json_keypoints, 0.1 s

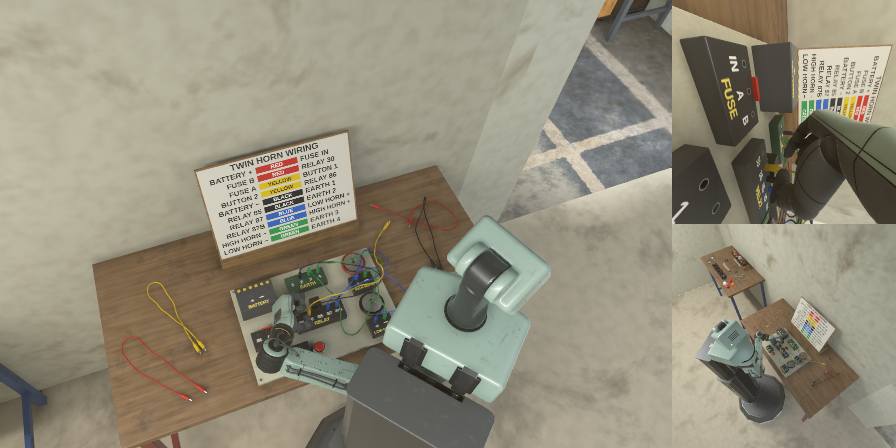R 164 403 74, 69 -36 -63, 51 86 6, 10, tips 21 36 128, 23 77 131, 8 52 85, -13 50 74. Base. Camera -411 11 1574, 49 26 -83, 51 -86 3
{"arm": {"points": [81.3, 445.5, 149.9, 156.0, 389.7, 72.9, 171.2, 415.5, 74.7], "thumb": [21.3, 35.5, 128.4], "index": [23.3, 77.2, 130.9], "middle": [8.2, 52.0, 84.7], "ring": [-13.4, 50.0, 73.6]}, "base": [0.0, 0.0, 0.000]}

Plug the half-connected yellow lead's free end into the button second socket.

{"arm": {"points": [77.2, 447.7, 182.6, 147.3, 395.3, 99.2, 162.0, 420.2, 100.9], "thumb": [21.7, 36.1, 128.8], "index": [23.3, 76.5, 130.9], "middle": [8.2, 52.1, 89.0], "ring": [-13.4, 49.0, 79.3]}, "base": [0.2, 0.0, 0.000]}
